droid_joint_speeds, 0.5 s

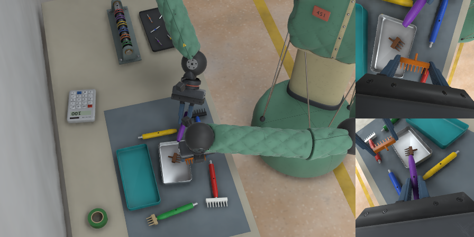R joints -36 129 17 129 39 -32 -89, 722 -339 52, 68 13 -72, 19 -98 0, 17. L joints 81 0 -72 65 -92 99 -79, 838 -242 62, -20 -16 -97, -60 80 0, 71. Torso joints 557. Camera 1620 117 1555, -49 -26 -83, -44 90 -2

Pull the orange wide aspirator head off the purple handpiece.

[-0.06, 0.01, 0.07, -0.04, 0.14, -0.50, 0.42, 1.00, -0.01, 0.01, 0.02, 0.02, -0.04, -0.08, 0.38, 0.44, 0.000]
